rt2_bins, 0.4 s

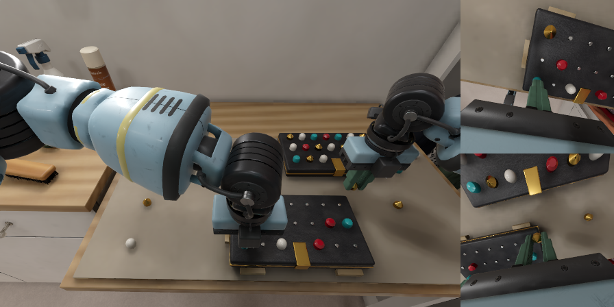R 462 -278 93, 0 0 -100, 0 -100 0, 18. L 347 -29 70, 0 0 -100, -2 -100 0, 0. Base. Head 0 46. Camera 182 1 477, 70 0 -72, 0 -100 0

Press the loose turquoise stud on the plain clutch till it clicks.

0 122 134 128 128 128 128 255 146 165 154 128 128 128 176 128 128 128 128 128
